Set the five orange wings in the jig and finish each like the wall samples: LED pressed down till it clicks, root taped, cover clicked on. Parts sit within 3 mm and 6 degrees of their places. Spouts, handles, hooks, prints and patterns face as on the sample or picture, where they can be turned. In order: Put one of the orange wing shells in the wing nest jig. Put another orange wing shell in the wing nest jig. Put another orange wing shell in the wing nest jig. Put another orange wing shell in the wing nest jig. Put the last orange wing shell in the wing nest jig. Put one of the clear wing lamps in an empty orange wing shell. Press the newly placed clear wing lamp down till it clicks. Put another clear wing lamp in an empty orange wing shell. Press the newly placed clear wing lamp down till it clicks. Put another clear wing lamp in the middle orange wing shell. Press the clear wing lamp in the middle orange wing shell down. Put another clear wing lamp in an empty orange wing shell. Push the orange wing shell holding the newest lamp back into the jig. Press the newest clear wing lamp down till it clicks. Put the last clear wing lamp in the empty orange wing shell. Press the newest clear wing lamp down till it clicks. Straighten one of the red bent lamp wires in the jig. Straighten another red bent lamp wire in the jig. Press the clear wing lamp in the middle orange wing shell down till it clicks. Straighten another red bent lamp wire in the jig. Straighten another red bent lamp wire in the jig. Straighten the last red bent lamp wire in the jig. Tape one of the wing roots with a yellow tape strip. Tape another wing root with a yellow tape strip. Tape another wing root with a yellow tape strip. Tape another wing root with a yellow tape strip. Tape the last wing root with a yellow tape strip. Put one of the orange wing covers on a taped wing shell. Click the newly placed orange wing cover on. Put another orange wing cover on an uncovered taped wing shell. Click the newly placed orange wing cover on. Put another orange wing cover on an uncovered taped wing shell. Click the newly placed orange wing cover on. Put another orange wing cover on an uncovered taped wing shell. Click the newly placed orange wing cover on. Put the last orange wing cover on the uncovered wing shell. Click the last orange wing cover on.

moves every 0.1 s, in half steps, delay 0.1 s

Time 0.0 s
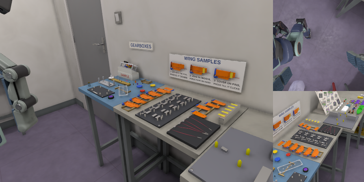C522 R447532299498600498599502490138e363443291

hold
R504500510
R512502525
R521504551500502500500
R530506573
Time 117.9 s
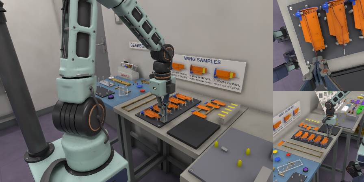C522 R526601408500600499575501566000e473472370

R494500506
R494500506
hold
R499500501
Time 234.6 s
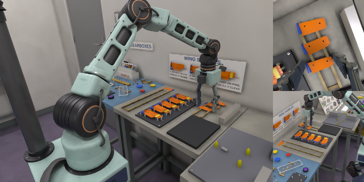C522 R581603435505600504554501416078e503498403

hold
hold
hold
hold
hold
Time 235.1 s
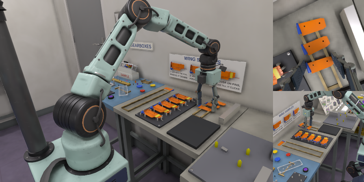C522 R581603435505600504554501416072e503498403

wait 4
R499488499
R493476499
R472464506500498500500
R449464515500496500500
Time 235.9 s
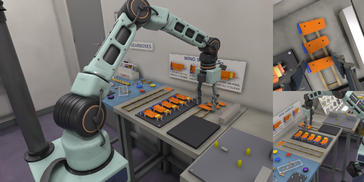C522 R581600435505600504554501416071e502497402

R423474525500496500500
R406490531500496500500
R397496537500496500500
R399498536e438474495
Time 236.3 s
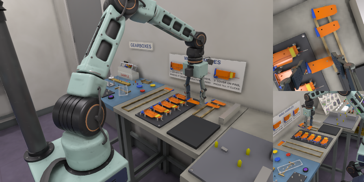C522 R565595440505600505556501417071e491489399

R403502534500496503500e445480497
R410508530500496503500
R433512524
R455510515500498500500
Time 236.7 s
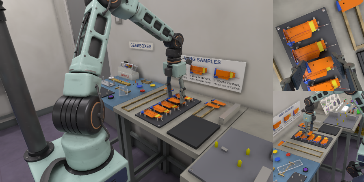C522 R544595447505600505558501419071e478484398

R479506507
hold
R500502500
hold
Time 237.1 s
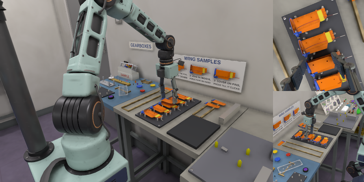C522 R538597449505600505559501419071e475483397

hold
R500506497
R500512497499498501500
R500512497
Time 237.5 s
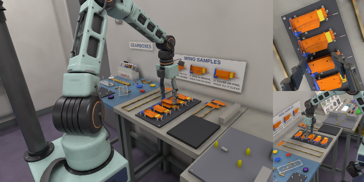C522 R538598449505600505559501419071e475483398

R500510500
hold
hold
hold
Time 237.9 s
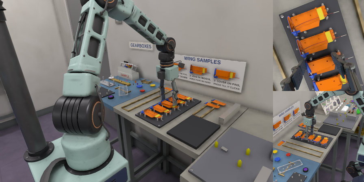C522 R538599449505600504560501420071e476484399

R500502500500500500507
hold
hold
hold
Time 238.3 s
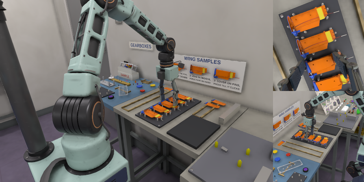C522 R538600449505600504560500420079e476484399

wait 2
R500496500
R500486500
R500484500
R500490500
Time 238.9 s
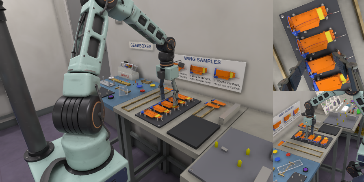C522 R538598449505600504560500420079e476483398

hold
R500500500
hold
R499500499499498501460
R496500496496492504460
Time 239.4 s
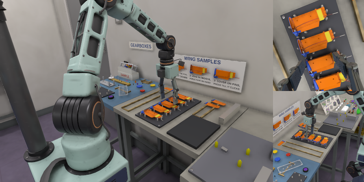C522 R538597448505600504560500420079e476483398

R496502493494488506460
R494502492496488507460
R496506493497490506460
R497510497497496503460
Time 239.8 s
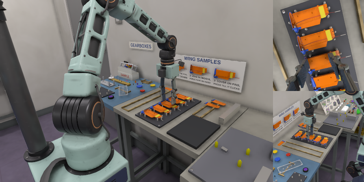C522 R537597447501600501565501424048e477484398

R500514500499500501466
R500512500500500500500
R500510500
hold
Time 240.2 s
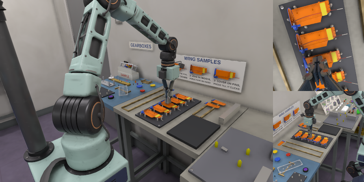C522 R536599447499600500567501426000e478485399

hold
hold
R500516500
R500524500
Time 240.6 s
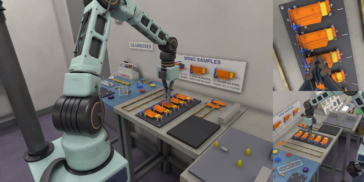C522 R536599447499600500567501426000e478485399

R500532500
R500538500
R500540500
hold
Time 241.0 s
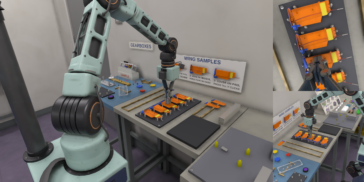C522 R536600447499600501567501426000e479485400

hold
R500526500
R500512500
R500498500
R501486499500500500540
